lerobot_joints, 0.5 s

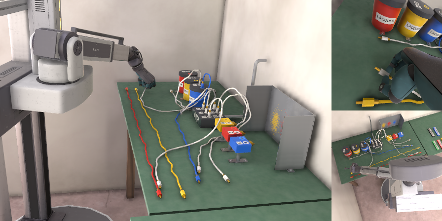R joints -76 75 164 -28 -61 98, 276 668 825, -16 28 -95, 98 -8 -19, 0, tips 18 36 104, 20 58 104, 7 32 75, -8 29 69, -17 31 60. Torso joints 696. Base. Camera 611 -1306 1518, -10 92 -38, 99 13 5
{"j1.pos": -76.2, "j2.pos": 75.4, "j3.pos": 164.0, "j4.pos": -27.8, "j5.pos": -60.6, "j6.pos": 97.9, "grip.pos": 0, "thumb_x.pos": 18.1, "thumb_y.pos": 35.6, "thumb_z.pos": 104.2, "index_x.pos": 19.6, "index_y.pos": 57.7, "index_z.pos": 103.6, "middle_x.pos": 6.9, "middle_y.pos": 32.1, "middle_z.pos": 75.5, "ring_x.pos": -8.3, "ring_y.pos": 28.8, "ring_z.pos": 68.9, "little_x.pos": -16.8, "little_y.pos": 31.0, "little_z.pos": 59.7, "t1.pos": 696.0, "forward.pos": 0.0, "left.pos": 0.0, "turn_left.pos": 0.0}

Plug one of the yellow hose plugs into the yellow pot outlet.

{"j1.pos": -76.2, "j2.pos": 75.1, "j3.pos": 164.0, "j4.pos": -27.9, "j5.pos": -60.4, "j6.pos": 98.0, "grip.pos": 1, "thumb_x.pos": 18.3, "thumb_y.pos": 37.8, "thumb_z.pos": 102.5, "index_x.pos": 20.0, "index_y.pos": 54.6, "index_z.pos": 102.1, "middle_x.pos": 6.9, "middle_y.pos": 33.2, "middle_z.pos": 74.1, "ring_x.pos": -8.3, "ring_y.pos": 28.8, "ring_z.pos": 66.9, "little_x.pos": -16.4, "little_y.pos": 30.6, "little_z.pos": 60.5, "t1.pos": 696.0, "forward.pos": -0.1, "left.pos": -0.1, "turn_left.pos": 0.0}
